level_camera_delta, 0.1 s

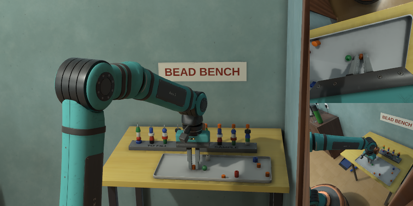R 94 737 1587, 0 100 0, -98 0 18, 12. Camera 757, -2 30 95, 100 5 0

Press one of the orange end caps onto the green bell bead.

R494475507500500500496
